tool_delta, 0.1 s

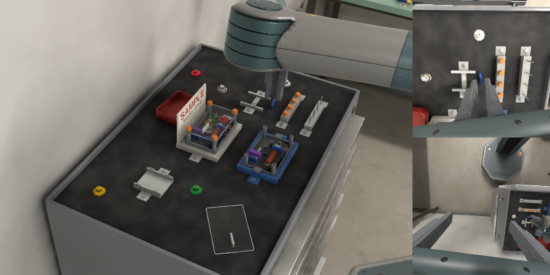R 432 442 1355, 0 100 0, -53 0 -85, 128. L 186 815 1100, 0 100 0, 95 0 -31, 16. Base. Camera 858, 2 66 75, 100 -3 0

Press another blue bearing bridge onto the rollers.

R500500500500500500500 L499500501 B500500500
